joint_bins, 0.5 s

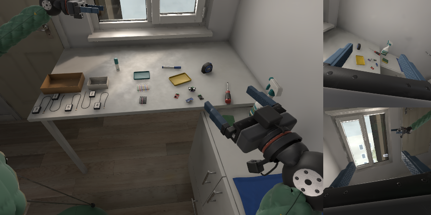R joints 15 39 21 121 -70 73 -37, 639 -388 454, 43 90 -6, -90 42 -7, 110. L joints 25 62 -11 118 -88 34 -3, 771 356 447, 72 -68 -10, -65 -72 24, 110. Torso joints 783. Camera 310 -466 746, 50 45 -74, 68 -74 1

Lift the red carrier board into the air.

128 105 104 135 85 97 98 255 161 104 82 112 109 161 108 255 128
